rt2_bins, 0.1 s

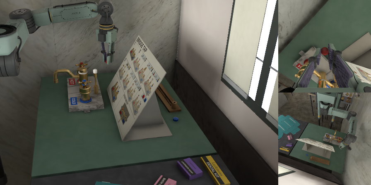R 637 348 880, 1 1 -100, 73 -69 0, 19. Base. Camera 428 -1088 1456, 22 86 -46, 97 -24 2

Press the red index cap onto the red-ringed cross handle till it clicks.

0 110 125 135 128 128 128 235 128 128 128
